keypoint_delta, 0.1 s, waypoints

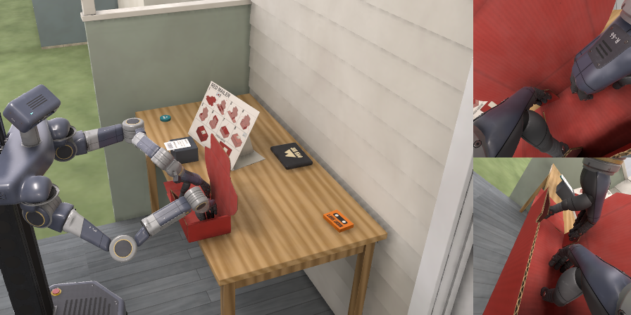R -118 1286 1599, 21 98 3, -5 -2 100, 45, tips 15 17 125, 21 77 125, 4 77 125, -12 77 122, -28 79 109. L -170 1250 1710, 0 100 0, -94 0 -35, 96, tips 15 7 123, 21 -106 124, 4 -106 125, -12 -107 122, -28 -104 102. Base. Camera 2085, 0 52 85, 100 0 0

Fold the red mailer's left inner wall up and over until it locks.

R500512498497502507499500498t506500500i500500500m500500500r500500500l500500500 L499491501500500501501500499t500500500i501500500m500499500r500501500l500500500 B500500500
